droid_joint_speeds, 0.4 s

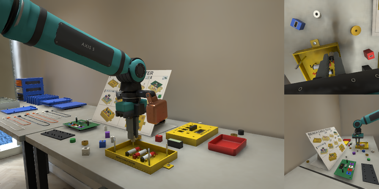R joints -10 -6 116 0 70 90, 566 87 47, 0 0 -100, 99 17 0, 13. Camera 160 -493 281, 61 78 -13, 79 -62 -3

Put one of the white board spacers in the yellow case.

[0.00, 0.01, 0.03, 0.00, -0.04, 0.00, 0.75]
